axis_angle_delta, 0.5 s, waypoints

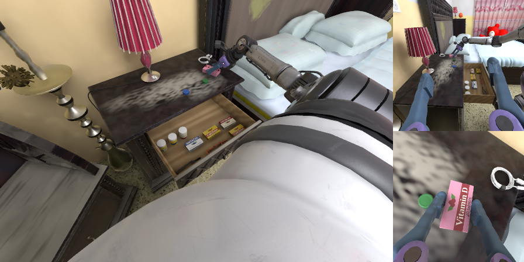R 545 -637 200, 69 15 -71, 21 -98 1, 45. L 546 70 458, -10 -99 -7, -97 8 23, 100. Camera 91 -52 648, 41 -42 -81, -72 -70 0

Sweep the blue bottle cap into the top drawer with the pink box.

right position: 6.4 5.3 -0.1; rotation: 0.01 -0.02 -1.00 14.8; gripper: 4.4
